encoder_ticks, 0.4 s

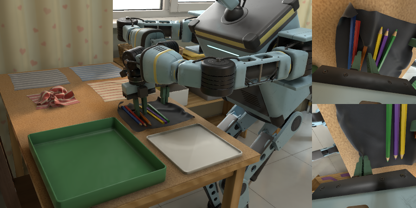R joints 124 36 -96 133 86 -85 9, 361 -111 17, 0 2 -100, 100 -2 0, 2. L joints 121 1 -90 76 93 -92 -20, 500 -58 17, -13 2 -99, -99 8 13, 17. Torso joints 280. Base. Camera 1028 847 506, -50 -77 -40, -85 53 5
3463,2455,960,3564,3022,1080,2146,2,3423,2059,1025,2909,3106,1003,1819,17,280,0,0,2048

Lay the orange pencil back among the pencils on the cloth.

3463,2454,960,3564,3021,1080,2146,5,3423,2058,1025,2904,3106,1003,1816,12,280,0,0,2048
